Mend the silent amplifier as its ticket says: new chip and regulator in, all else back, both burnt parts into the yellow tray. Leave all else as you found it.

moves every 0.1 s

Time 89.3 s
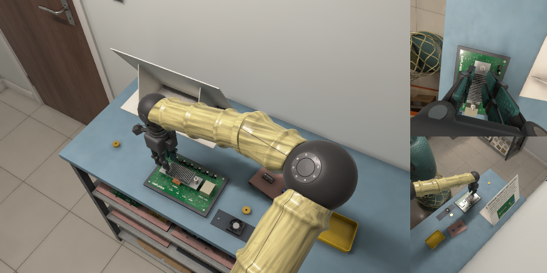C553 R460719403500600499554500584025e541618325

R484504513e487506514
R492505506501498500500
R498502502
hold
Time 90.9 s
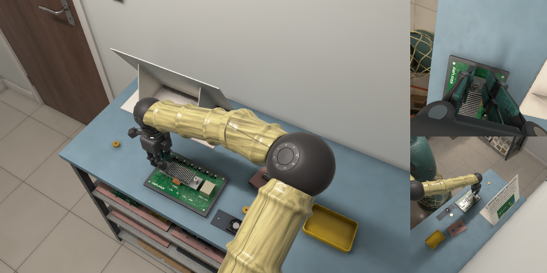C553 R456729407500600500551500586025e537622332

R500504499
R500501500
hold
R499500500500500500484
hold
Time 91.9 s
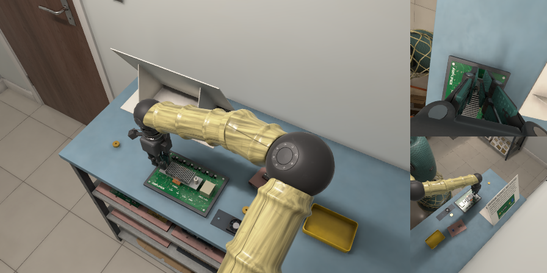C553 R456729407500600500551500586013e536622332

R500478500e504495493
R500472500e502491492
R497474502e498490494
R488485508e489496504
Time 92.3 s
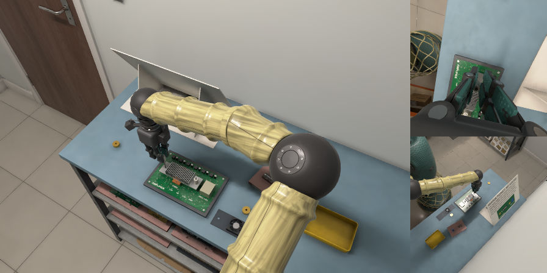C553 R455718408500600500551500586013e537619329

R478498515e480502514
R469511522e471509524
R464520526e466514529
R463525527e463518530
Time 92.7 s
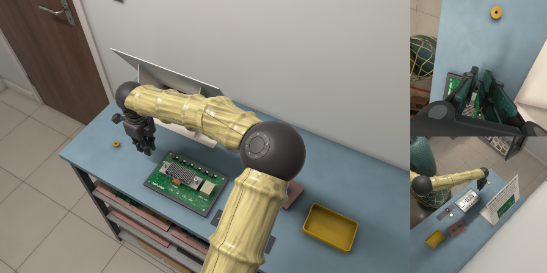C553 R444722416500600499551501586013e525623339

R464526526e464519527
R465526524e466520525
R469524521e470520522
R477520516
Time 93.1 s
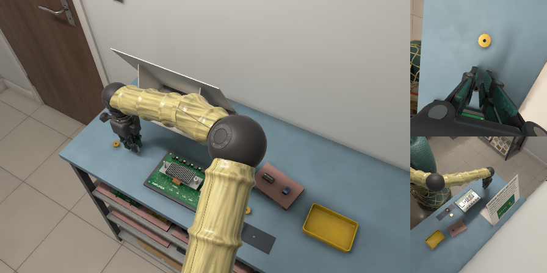C553 R428734428500600499551501586013e511631350

R486515510
R494509505
R498505501
hold
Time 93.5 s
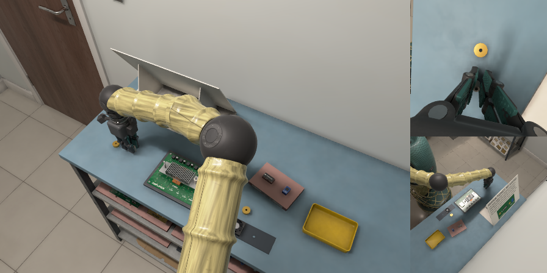C553 R426738430500600500551500586013e506635353

hold
hold
R500500500500500500510
hold
hold
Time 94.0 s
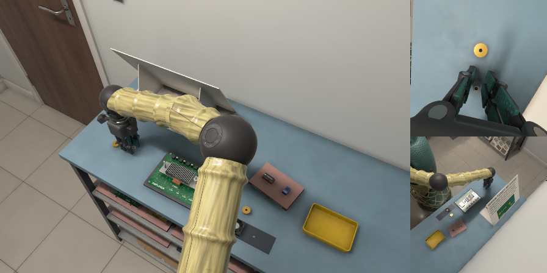C553 R426738430500600500551500586023e506635353

hold
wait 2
R500490500
R501479499500500500503
R506470495e509486490
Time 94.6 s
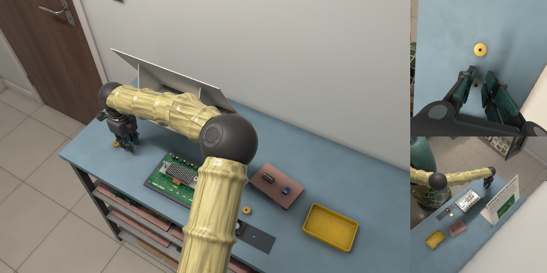C553 R426734430500600500551500586026e507632352

R513467491e516484486
R525472484e526482481
R535481478e534483478
R540489475e538486476
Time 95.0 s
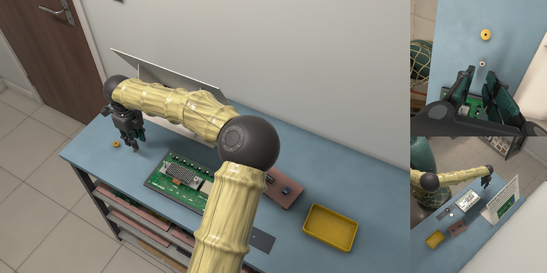C553 R436722423500600501551500586026e518625344

R542495474e539490476
R542498473e539492475
R542497473e539493473
R542498473e538495472
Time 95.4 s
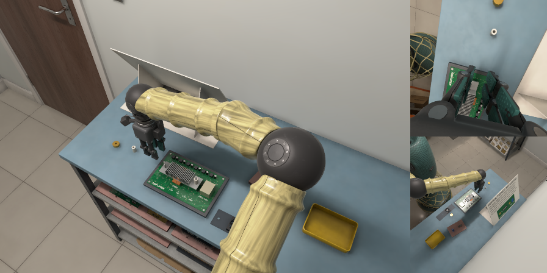C553 R454720411500600501551500586026e535621332

R542498473e537497471
R542498473e537498470
R542497473e536499469
R541498474e534501469
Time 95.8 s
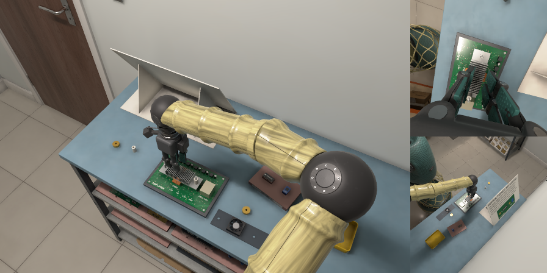C553 R472719399499600501551500586026e551620318

R539499475e532503469
R534501479e527504473
R526503483e521504479
R516505490
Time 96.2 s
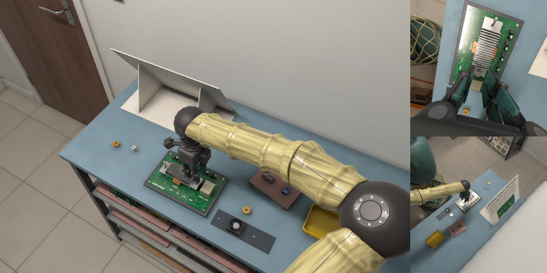C553 R487720389499600501551500586026e563621306

R507504495
R502502499
hold
R500500500
hold
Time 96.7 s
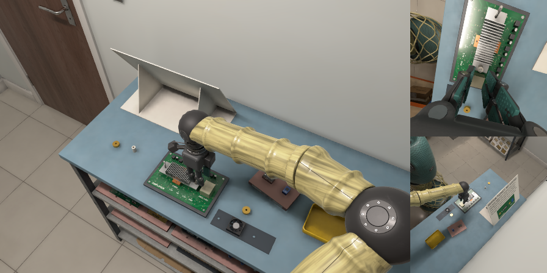C553 R489721388500600500551500586026e564622304

hold
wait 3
R499509500
R499518500
R500520501
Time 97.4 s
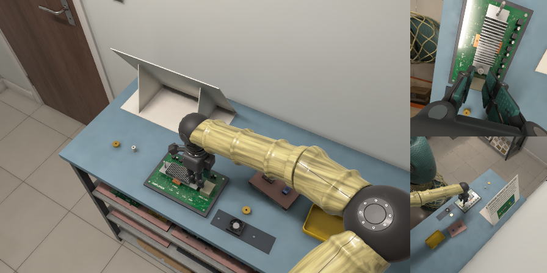C553 R488725388500600500551500586026e564623306

R500515500500499500500
R500509499e502506503
R499504500
hold
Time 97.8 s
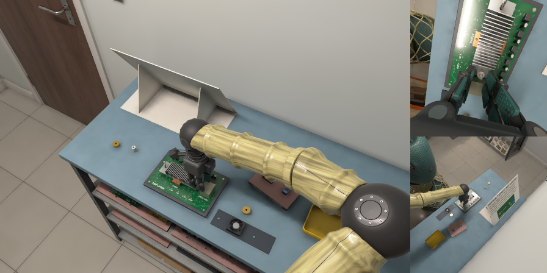C553 R489730388500600500550500587026e564625308

R500500500
R500500499500500500484
hold
hold
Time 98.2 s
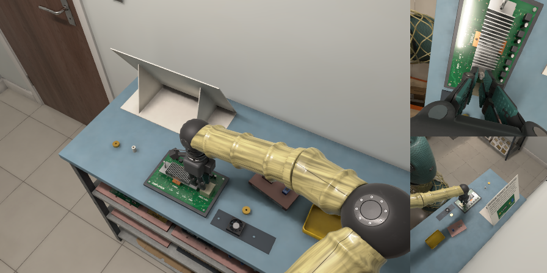C553 R489730388500600500550500587013e564625307

hold
hold
hold
R499489500
R499477500
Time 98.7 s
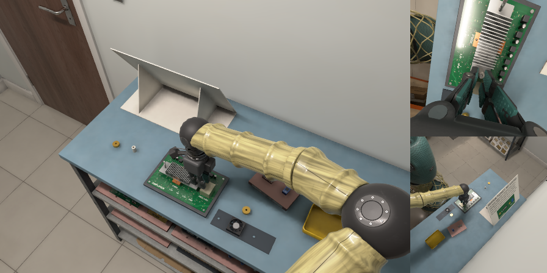C553 R489727388500600500550500587013e564624307

R500471499e502491489
R503473498e504494489
R515487495e511500485
R526503491e518507481
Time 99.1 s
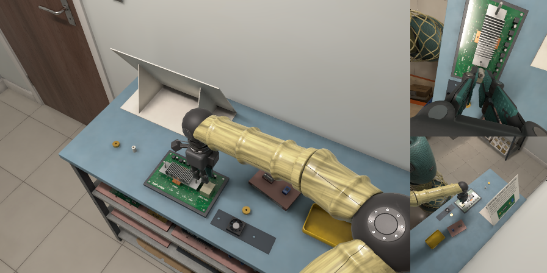C553 R493718386500600500550500587013e566621301

R536517487e525515478
R540526485e527519477
R538531486e525520480
R532532488e521519484
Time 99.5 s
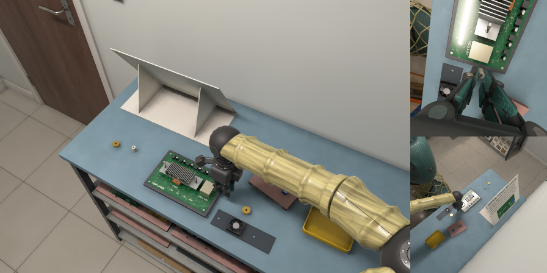C553 R509730380499600500550500587013e577629292

R520527492e513514492
R510520495e507509498
R504512498
R501506500
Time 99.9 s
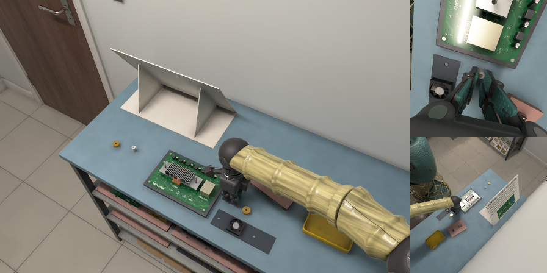C553 R514738378500600500550500587013e581634290

hold
R499500500
hold
hold
R500499500500500500510
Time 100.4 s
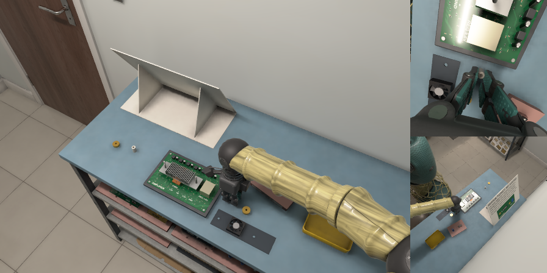C553 R514738378500600500550500587013e581634290

hold
hold
R499500500
hold
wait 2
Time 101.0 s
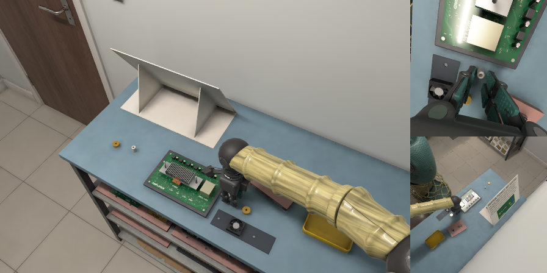C553 R514738378500600500550500587023e581634290

R499489500
R498478500500500500533
R491469503e495489496
R482466507e489486504
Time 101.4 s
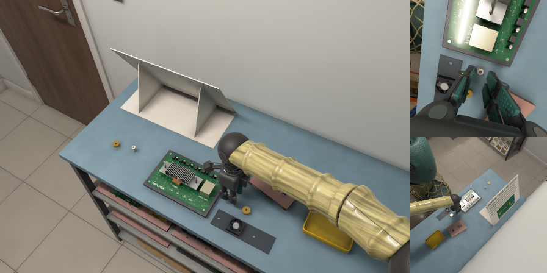C553 R512730378500600500550500587037e580631288

R470471514e480482516
R460480518e473481528
R454489520e469484534
R452494521e467487536
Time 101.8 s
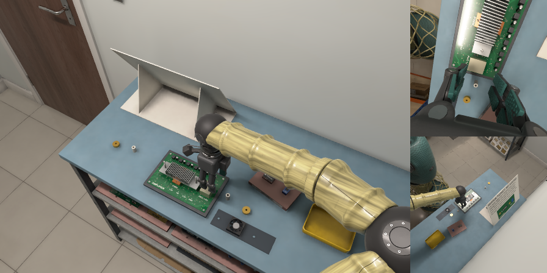C553 R497720386500600500550500587056e569623299

R453497520e467490535
R455497520e467492532
R461499517e471495527
R470502513e478498521
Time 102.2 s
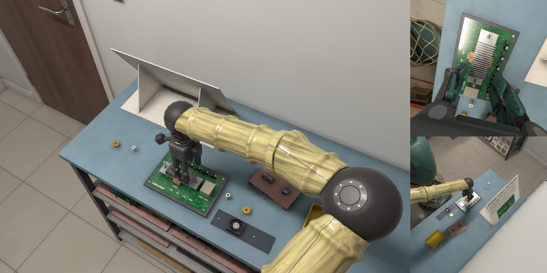C553 R479719394500600499550500587056e555620314

R481504508e487500514
R491504504e494501507
R497503501e499501502
Re501501500
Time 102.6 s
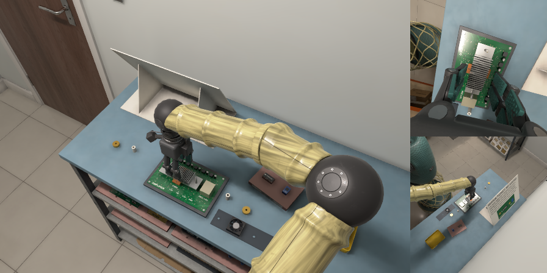C553 R472721397500600500550500587056e551620318

hold
hold
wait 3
R500510500
R500521500
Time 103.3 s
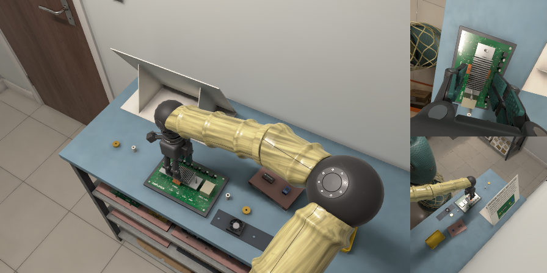C553 R472721397500600500550500587056e551620318

R499524500
R499519500e500508507
R500513499e501507505
R500507500e501503502
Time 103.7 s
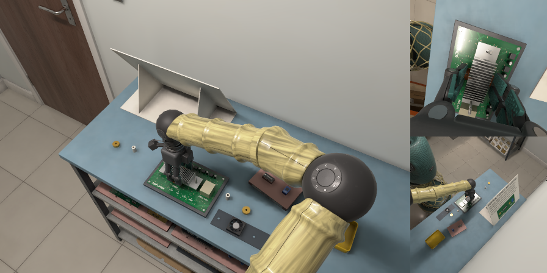C553 R472731397500600500550500587056e551623321

Re500501501
hold
hold
R500500500500501500481
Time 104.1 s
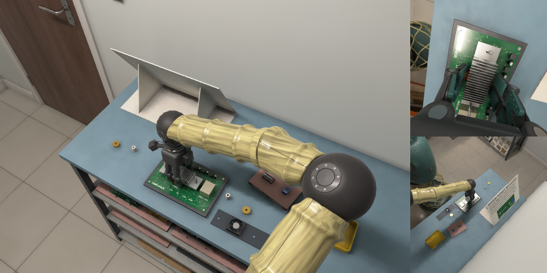C553 R472732397500600500550500587056e551624322

hold
hold
R500499500
hold
hold
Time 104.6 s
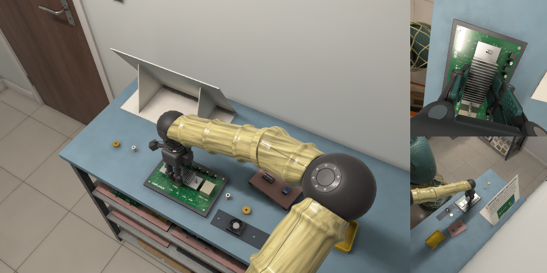C553 R472732397500600500551500586043e551624322

R500491500
R500482500
R500477500
R499478500e501493493
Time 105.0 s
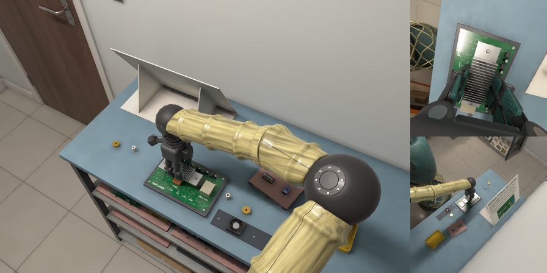C553 R472724397500600500551500586043e551621319

R496478501e499493495
R490478502e494492498
R475484506e482492508
R461492510e470494519
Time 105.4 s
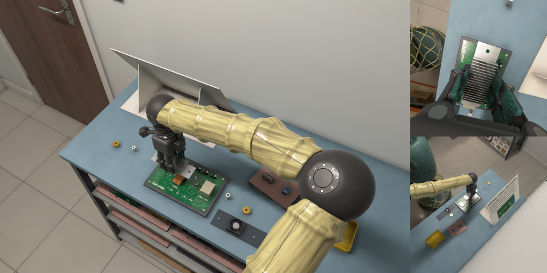C553 R465717400500600500551500586043e547618320

R452500512500499499500e464497526
R449504513e461499528
R448506513e460501527
R449508512e460504525
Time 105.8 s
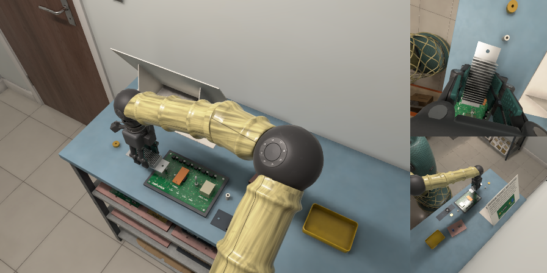C553 R443719406501600499550500587043e530617332

R452516512e462508525
R458524511e465512525
R469533508e472515522
R480537505501500501500e480517519
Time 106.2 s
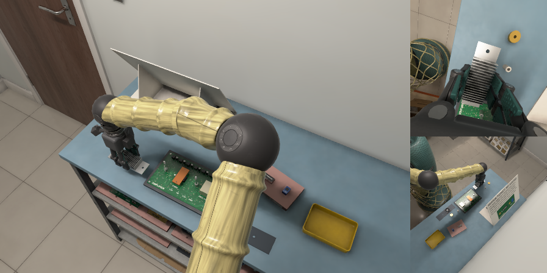C553 R427731410501600499550500587043e515622343

R490532503e490514513
R497522501e496510508
R500512500
R500506500
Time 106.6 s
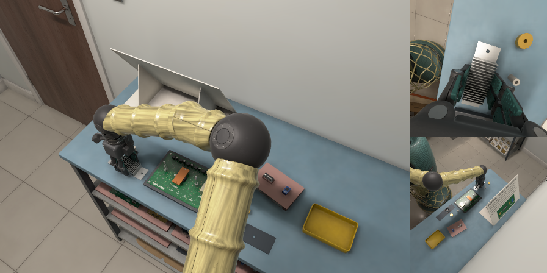C553 R425739411500600500550500587043e512627348

hold
hold
hold
R500500499500500500510
hold
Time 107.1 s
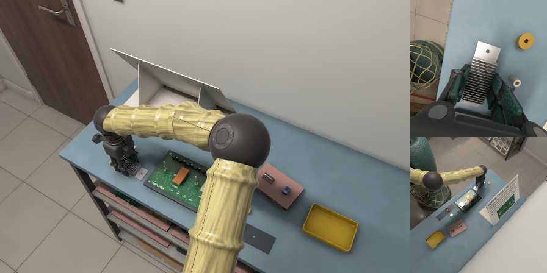C553 R425740411500600500550500587047e511627348

R500500500
hold
hold
hold
R500490500
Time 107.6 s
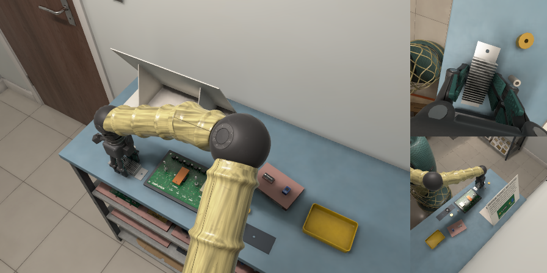C553 R425740411500600500550500587053e512627348

R501479499500501500485
R505469498500509500500
R511466497500519500500e507478483
R520471494500527500500e511477479
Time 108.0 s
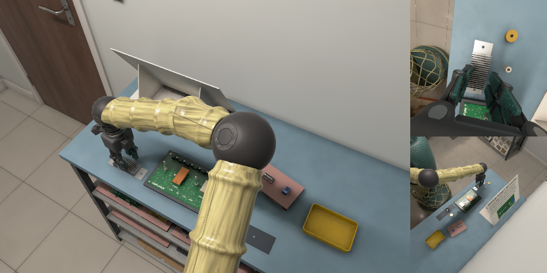C553 R427728410500600500562500579038e513620342

R529479492500531500500e514476476
R532486492500534500500e513477476
R532491492500535499500e511479478
R531496492500534499500
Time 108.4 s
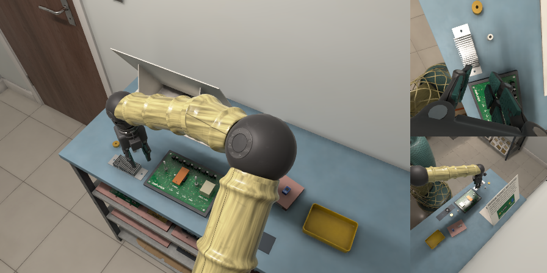C553 R440721406500600501592500539038e519610332

R532497492500533500500
R533497491500534500500
R533497491500534500500e507483479
R535497491500534500500e508485478
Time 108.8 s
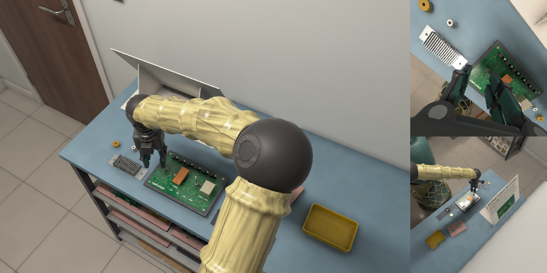C553 R455720402500600501599500489038e522602322

R538498490499532499500e508485477
R536499491499525499500e508488480
R529501492500517500500e508492485
R519503495500509500500e506496492
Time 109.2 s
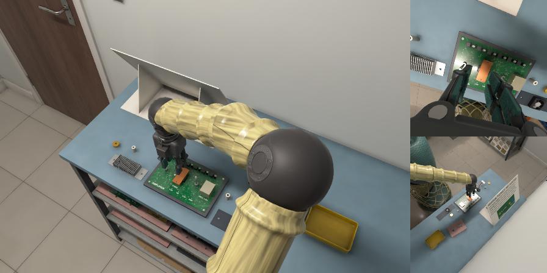C553 R468720398500600500589500454038e525597313

R510504498e504500498
R503503499e501501500
R500501499500500499500e499500500
hold
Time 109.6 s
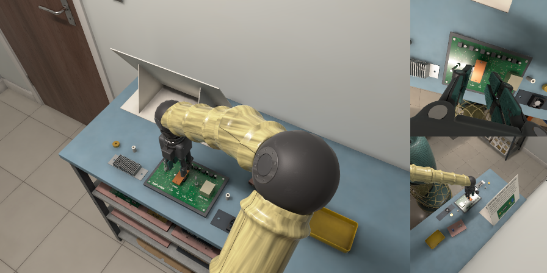C553 R472721397500600500586500450038e527597313

hold
hold
hold
hold
R499508500
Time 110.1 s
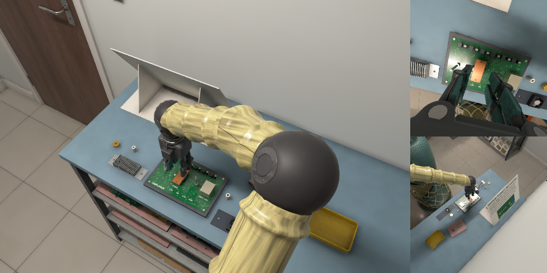C553 R472721397500600500586500450038e526596313

R499517501
R499523501
R500524500
R500519499e500508510
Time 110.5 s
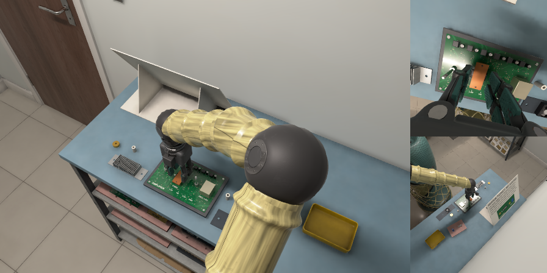C553 R472731397500600500586500450038e524599317

R500513500
R500508500
R499504500
hold
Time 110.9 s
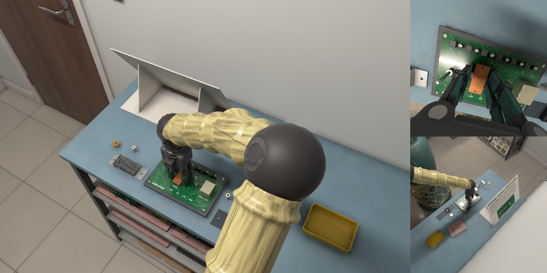C553 R472734397500600500586500450038e525601319

hold
R500499500500499500483
hold
hold
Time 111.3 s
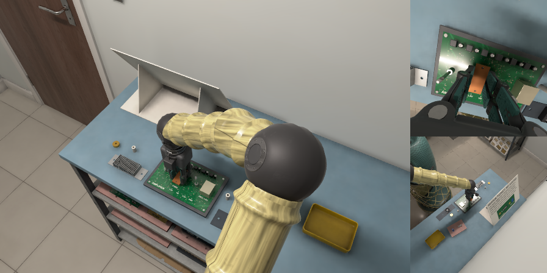C553 R472734397500600500587500450027e525601319

hold
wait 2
R500490500
R498478501
R492469505
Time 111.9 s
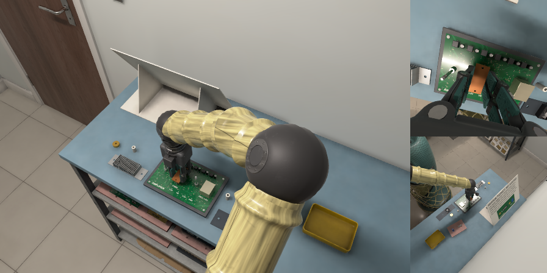C553 R472730398500600500587500450027e525599317

R484467511e494495497
R473476521e485501509
R466489528e474506521
R461500530e469510527
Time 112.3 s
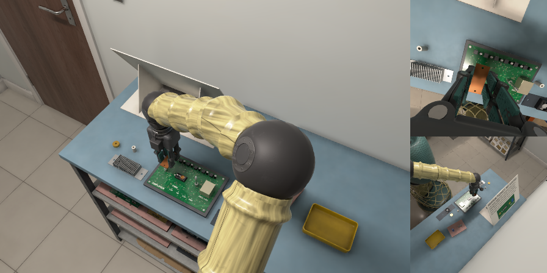C553 R462719406500600500587500450027e518599321

R460507530e468514530
R464518528e469518530
R469527524e472521530
R478535517e479522526
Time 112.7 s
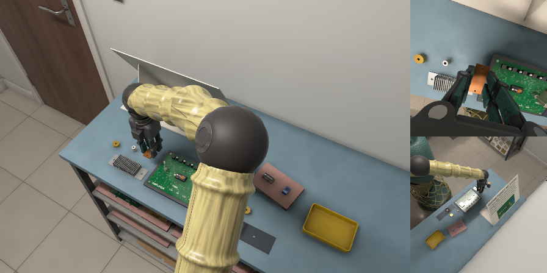C553 R446726419500600499587499450027e505606334

R487536511e485520521
R495529505e492515514
R499520501
R500512499
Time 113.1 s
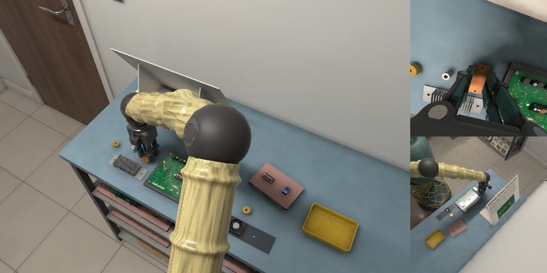C553 R443739422500600500587500450027e501613341

R500505500
R500501500
hold
hold
R500501500500500500510
